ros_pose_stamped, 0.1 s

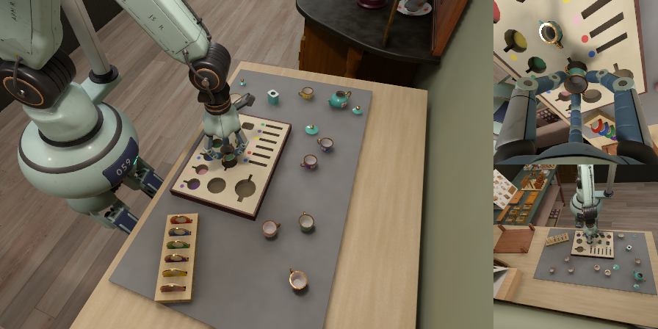R 385 81 90, -1 0 -100, 50 -86 0, 36, tips 0 -25 146, 23 13 146, -22 13 146. Base. Camera 660 -344 682, -28 53 -80, 93 36 -8
pose: {position: {x: 0.3848, y: 0.0810, z: 0.0895}, orientation: {x: -0.965, y: -0.260, z: 0.004, w: 0.000}}
gripper: {position: 0.0357}
thumb: {thumb_x: 0.0000, thumb_y: -0.0251, thumb_z: 0.1465}
index: {index_x: 0.0228, index_y: 0.0131, index_z: 0.1459}
middle: {middle_x: -0.0224, middle_y: 0.0135, middle_z: 0.1463}
base: {forward: 0.0000, left: 0.0000, turn_left: 0.000}

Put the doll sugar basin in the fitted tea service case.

pose: {position: {x: 0.3850, y: 0.0787, z: 0.0811}, orientation: {x: -0.966, y: -0.257, z: 0.006, w: -0.003}}
gripper: {position: 0.0209}
thumb: {thumb_x: 0.0000, thumb_y: -0.0169, thumb_z: 0.1437}
index: {index_x: 0.0128, index_y: 0.0078, index_z: 0.1420}
middle: {middle_x: -0.0122, middle_y: 0.0068, middle_z: 0.1423}
base: {forward: 0.0001, left: 0.0000, turn_left: 0.000}
